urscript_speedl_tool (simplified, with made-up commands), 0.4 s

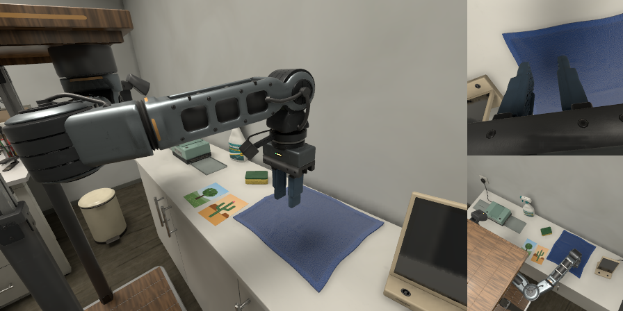R 93 275 394, 0 100 0, -58 0 81, 30. Camera 471, -3 39 92, 100 9 0

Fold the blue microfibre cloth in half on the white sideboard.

speedl(in_tool([0.006, -0.016, 0.006, -0.01, 0.00, 0.00]), a=5)
rq_move(173)
